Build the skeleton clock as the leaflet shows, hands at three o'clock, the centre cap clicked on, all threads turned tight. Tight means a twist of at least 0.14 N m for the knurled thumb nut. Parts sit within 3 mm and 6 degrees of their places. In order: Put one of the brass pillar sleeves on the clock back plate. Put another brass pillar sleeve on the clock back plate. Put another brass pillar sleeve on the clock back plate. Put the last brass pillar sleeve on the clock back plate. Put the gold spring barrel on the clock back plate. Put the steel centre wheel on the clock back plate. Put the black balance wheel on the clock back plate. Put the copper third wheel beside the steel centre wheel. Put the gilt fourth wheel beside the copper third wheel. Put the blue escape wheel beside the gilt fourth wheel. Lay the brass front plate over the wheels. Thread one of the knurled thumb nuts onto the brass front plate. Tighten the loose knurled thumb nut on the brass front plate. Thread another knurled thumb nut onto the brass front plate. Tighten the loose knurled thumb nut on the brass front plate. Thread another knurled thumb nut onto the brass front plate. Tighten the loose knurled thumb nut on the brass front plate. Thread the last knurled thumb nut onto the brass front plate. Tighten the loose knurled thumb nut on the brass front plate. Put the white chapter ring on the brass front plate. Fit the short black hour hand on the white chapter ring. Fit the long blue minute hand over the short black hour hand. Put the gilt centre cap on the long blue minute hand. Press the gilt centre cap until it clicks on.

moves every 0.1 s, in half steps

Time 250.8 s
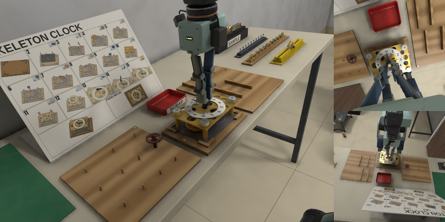C532 R509575385500600501565499576012e554441343

hold
hold
R502500500500500500496
hold
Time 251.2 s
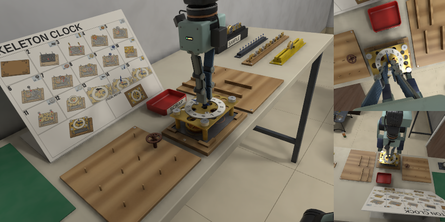C532 R509575385500600501565499576012e554441343

hold
R502498500
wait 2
R502498500500500500510
R502498500500500500509
hold
